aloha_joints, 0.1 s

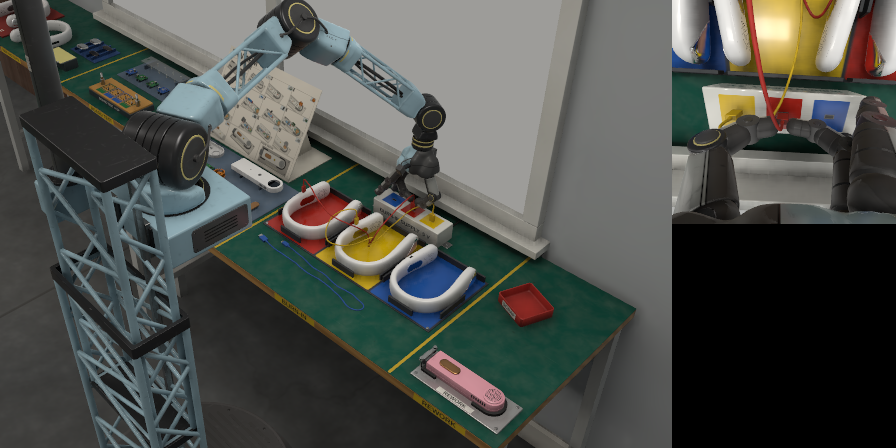R joints -23 81 -43 73 -125 -55 57, 814 -14 78, -13 -2 -99, -4 100 -2, 8, tips 0 -18 158, 30 106 172, 0 13 160, -30 95 176. Torso joints 698. Base. Camera -637 -1230 1489, 54 57 -62, 73 -68 0
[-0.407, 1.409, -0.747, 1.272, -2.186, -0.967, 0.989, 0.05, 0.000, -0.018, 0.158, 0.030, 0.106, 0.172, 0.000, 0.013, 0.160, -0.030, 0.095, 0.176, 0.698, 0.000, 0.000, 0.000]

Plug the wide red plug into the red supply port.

[-0.403, 1.421, -0.742, 1.263, -2.182, -0.963, 0.991, 0.00, 0.000, -0.006, 0.152, 0.030, 0.109, 0.169, 0.000, -0.006, 0.150, -0.030, 0.095, 0.176, 0.698, 0.000, 0.000, 0.000]
